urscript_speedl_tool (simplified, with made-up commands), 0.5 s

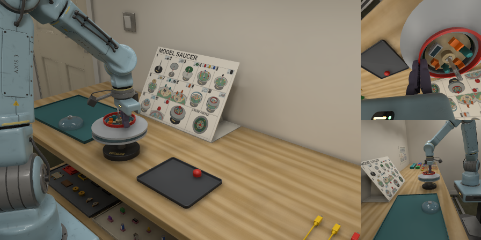R -172 422 926, 1 100 0, -53 0 85, 2. Base. Camera 552, 0 41 91, 100 0 0

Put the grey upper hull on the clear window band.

speedl(in_tool([-0.001, 0.001, -0.016, 0.00, 0.00, 0.00]), a=5)
rq_move(255)
set_base([0.000, 0.000, 0.000])
